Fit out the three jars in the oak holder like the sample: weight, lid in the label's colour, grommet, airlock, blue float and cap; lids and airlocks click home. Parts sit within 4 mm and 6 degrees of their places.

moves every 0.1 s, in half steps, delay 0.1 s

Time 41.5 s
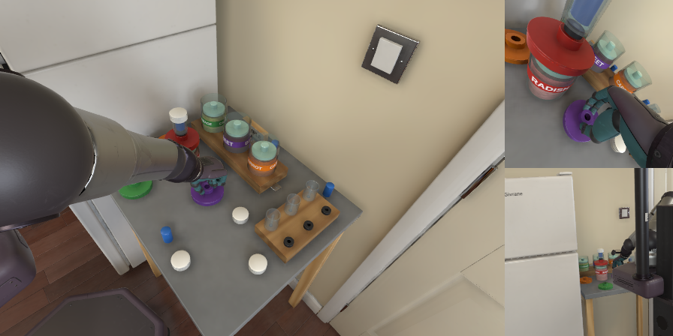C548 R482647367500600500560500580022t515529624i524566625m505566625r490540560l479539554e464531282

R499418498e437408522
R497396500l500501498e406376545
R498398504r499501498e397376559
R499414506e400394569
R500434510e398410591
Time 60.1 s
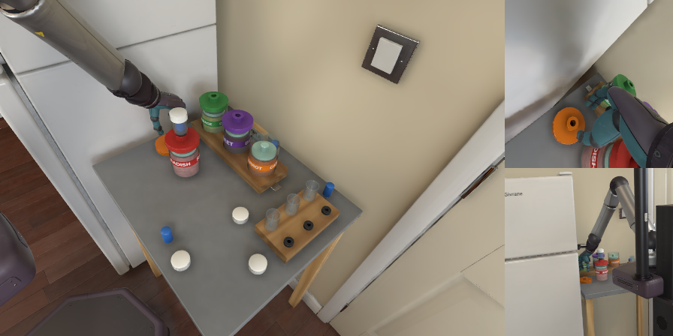C548 R449637412500600499552501585052t515513624i524580626m506581625r490540566l478539559e427511340

R492542499e551536505
Re527520503
hold
hold
hold
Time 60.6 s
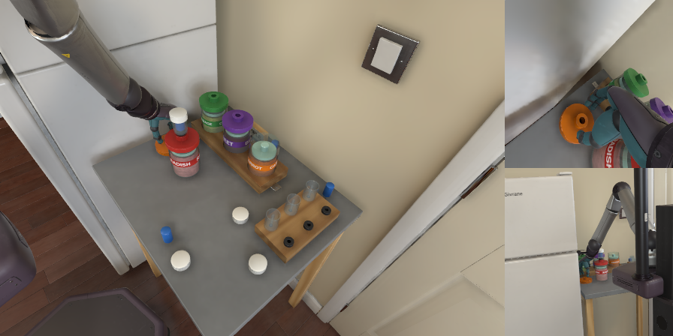C548 R448643412500600500552500585052t515513624i524580626m506581625r490540566l478539559e433516340

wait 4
R500510497t500505500i500494500m500495500
R501520494
R501528494t500505500i500494500m500495500
R502528496t500504500i500493500m500495500
R500520497t500504500i500494500m500495500
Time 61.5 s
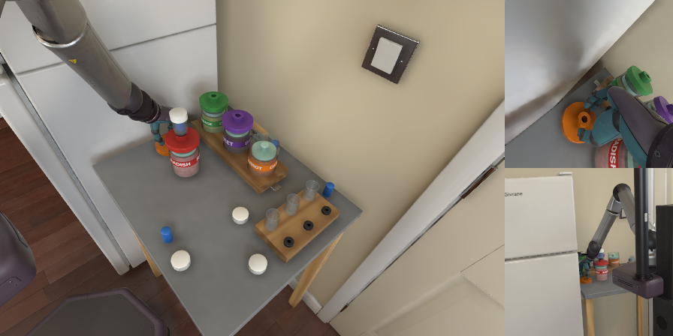C548 R448646411500600499552500585039t515519624i524572626m506574625r490540566l478539559e437519341

Rt500504500i500493499m500495500
R499504498t500504500i500493499m500495500
Rt500504500i500494500m500495500
Rt500504500m500495500
Rt500499500i499501500m500495500
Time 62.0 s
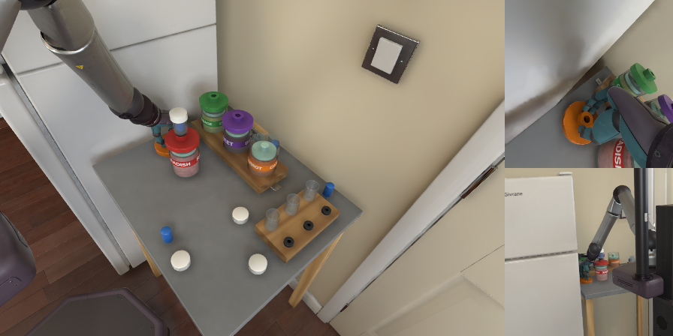C548 R448648411500600500552500585027t515523625i524564626m506566625r490540566l478539559e438520341

Rm500495500
Rt500508499i499494499m500498499
Rt502523494i499488497m500494497r500500498l501500498
Rt502524494i499488497m499493497r500500497
Rt503524493i498487496m499491496r500500497l501501497
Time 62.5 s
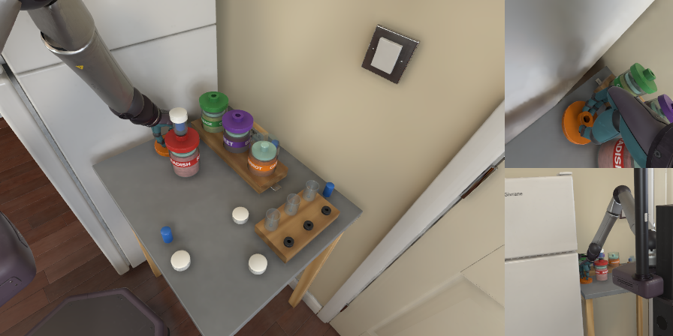C548 R448648411500600500552500585023t514525624i524564626m506563625r490540563l479539557e438520341

Rt503525492i498486495m499490496r500500497
R500496497r500500497l500500498
R500476497i497485495m500491496r500500497l500500498
R500450497r500500497l500500498
R499416498
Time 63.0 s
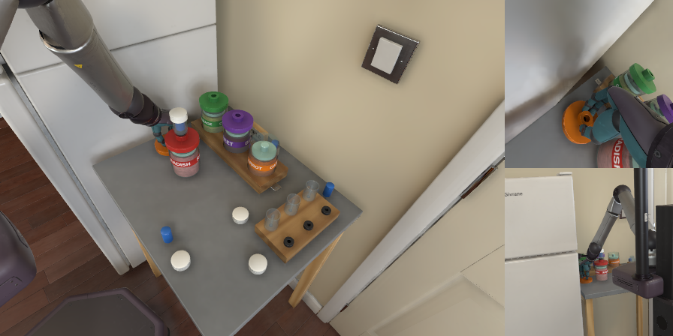C548 R448645411500600500552500585022t514526624i524564626m506563625r490540560l479540554e436518341

R498392497t504524492r500501497l500501498
R499392498e373422490
R499406498e359440505
R500422500r500501499l500501499e348462523
R498428501
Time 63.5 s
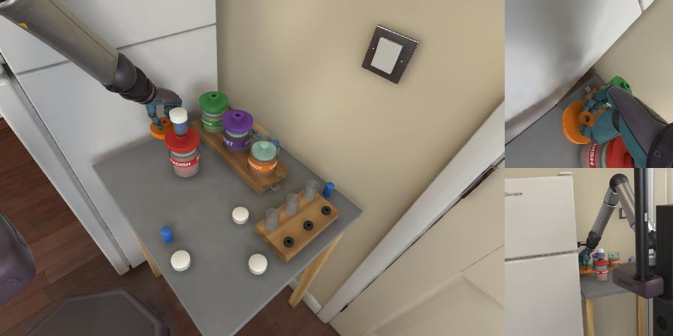C548 R448627411500600499552501585022t515526624i524564626m506563625r490541557l478541552e412504340

R510424503
R534414502i498484494r499501499
R568414502
R603426501499502498500
R627444500499504498500
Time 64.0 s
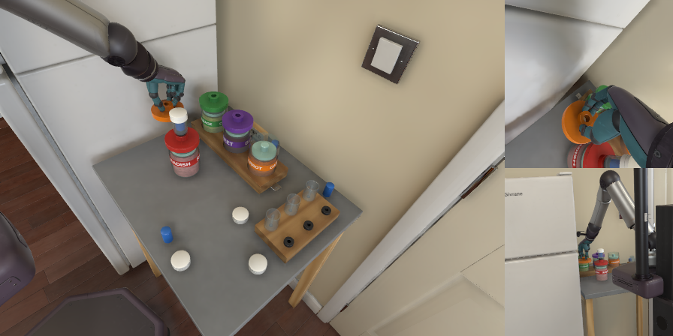C548 R456612412500600500552500586022t515526624i525563626m506563624r490542556l478542551e394503342

R642462497
R648470488500504500500e567530530
R648476475502504499500e575532524
R646480462e579530516
R641486448502504499500t505528491i496483494m500490496r500501500
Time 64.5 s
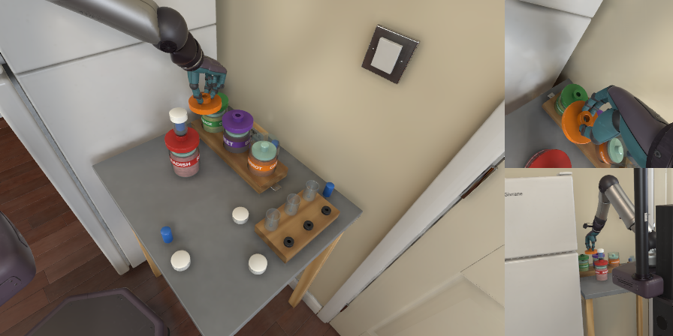C548 R484606410500600500554500584022t515526624i525563626m506563624r490542556l478542551e406508348

R637492433t505524492i496484494m500492497
R630498421
R622506412502502499500
R613514407502504499500t503524492e583528481
R596524411e574528482
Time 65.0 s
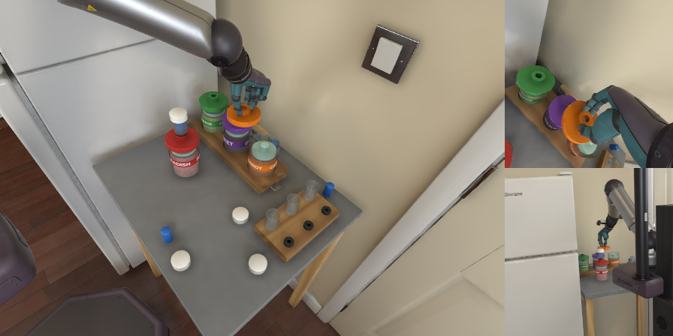C548 R509606396500600500556500583023t516526624i523564626m506563625r490543556l478542551e423513345

R572534429
R546538451
hold
R510514487
R502504496500500500500
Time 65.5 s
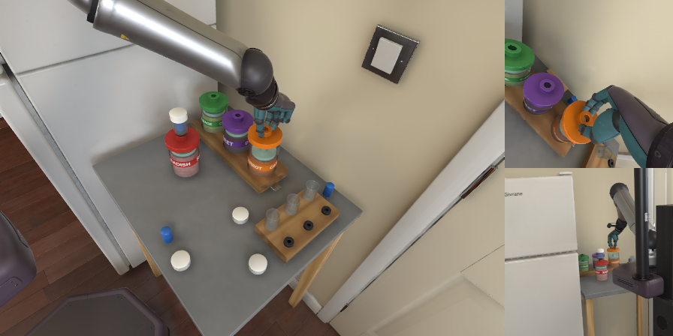C548 R519612387501600500556499583023t516526624i523564626m506563625r490543556l478542551e432517343

hold
hold
hold
Rt502524492m500493497
hold
hold
